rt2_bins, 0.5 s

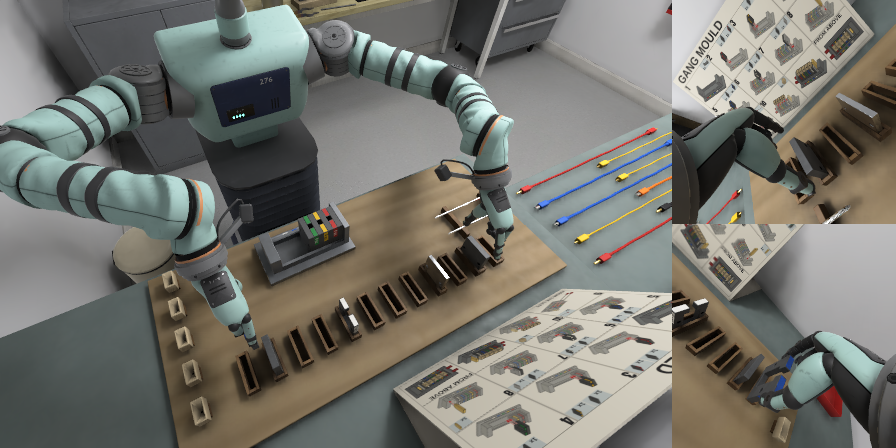R 642 -192 153, -2 0 -100, 100 1 -2, 35, tips 13 8 104, 13 72 105, 5 38 53. L 671 273 103, -1 -1 -100, -100 -1 1, 53, tips 13 5 105, 13 -84 106, 5 -36 63. Camera 864 -145 646, -53 26 -81, 45 89 -1

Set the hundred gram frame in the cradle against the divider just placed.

0 64 189 130 128 138 127 192 128 128 128 128 128 128 128 128 128 130 131 121 128 128 128 88 128 128 128 128 128 128 128 128 128
